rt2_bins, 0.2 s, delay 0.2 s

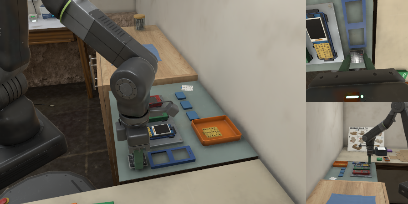R 222 -446 20, 0 1 -100, -55 -84 -1, 39. Camera -47 -774 469, 59 59 -55, 70 -71 -1

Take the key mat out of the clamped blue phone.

0 128 128 128 128 128 128 129
